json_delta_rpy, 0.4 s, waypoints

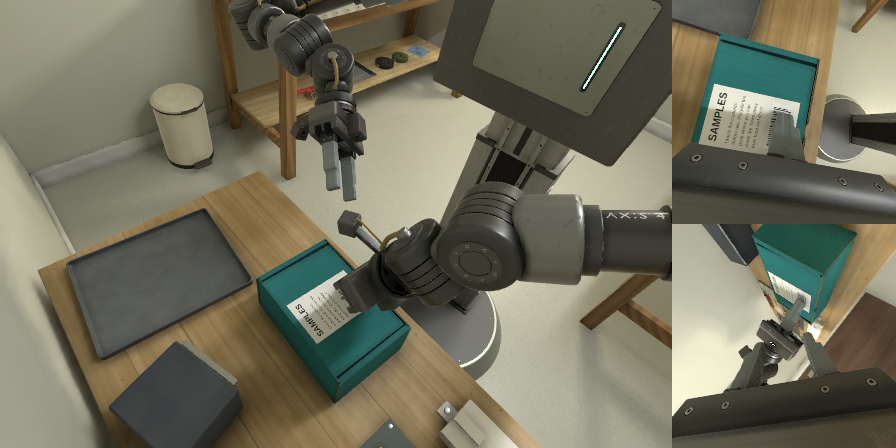R 460 -113 1044, 59 69 -42, -64 8 -77, 50. L 530 -20 946, -6 -50 -87, -99 13 0, 0. Base. Camera 815 157 1468, -52 -40 -75, -68 73 8

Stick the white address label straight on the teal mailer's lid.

{"right": {"position": {"x": -0.2, "y": -0.2, "z": 0.4}, "rotation": {"roll": 0.0, "pitch": 0.0, "yaw": 0.2}}, "left": {"position": {"x": 9.2, "y": -1.2, "z": 8.9}, "rotation": {"roll": 0.0, "pitch": 0.0, "yaw": -0.1}}}
